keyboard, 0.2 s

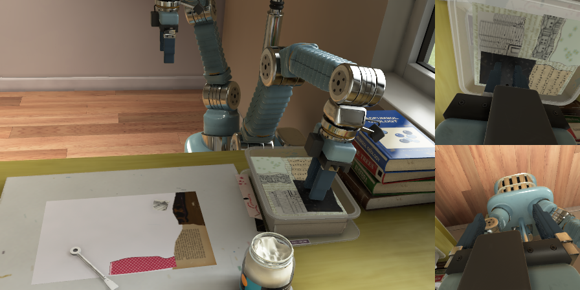R -114 414 1212, 0 100 0, -22 0 98, 94. L 233 490 694, -14 99 -1, -12 0 99, 26. Camera 1295, 4 51 86, 100 -8 0

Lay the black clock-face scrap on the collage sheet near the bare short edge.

L> f5
